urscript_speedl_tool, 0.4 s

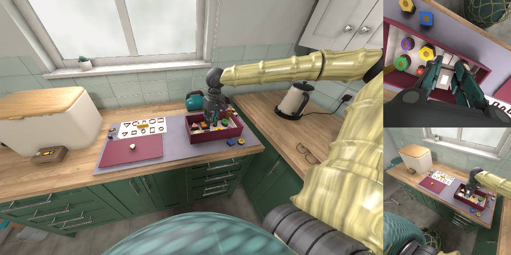R 103 444 541, 0 100 0, -93 0 -36, 30. Base. Head -20 42. Camera 582, 0 67 74, 100 0 0

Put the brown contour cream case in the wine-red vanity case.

speedl(in_tool([-0.008, 0.000, 0.000, 0.00, -0.01, -0.70]), a=5)
rq_move(206)
set_base([0.000, 0.000, 0.000])
set_head([0.00, 0.00])
